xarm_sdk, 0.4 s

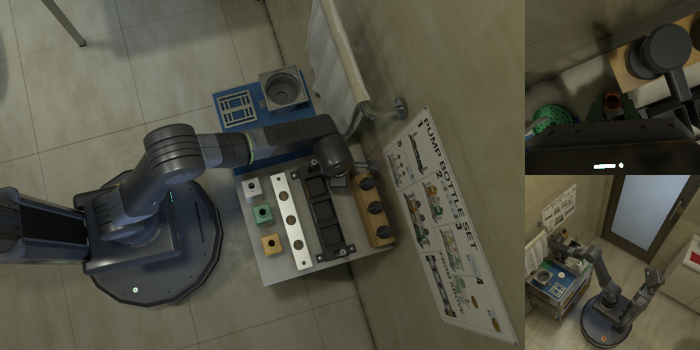R 682 -32 792, 24 -7 -97, -26 -97 0, 31. Camera 417 -222 1984, 4 20 -98, 97 -22 0
arm.set_servo_cartesian([682.4, -31.9, 791.9, -180.0, -14.7, -14.9])
arm.set_gripper_position(239)

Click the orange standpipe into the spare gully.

arm.set_servo_cartesian([680.1, -32.3, 814.0, -180.0, -14.7, -14.9])
arm.set_gripper_position(0)
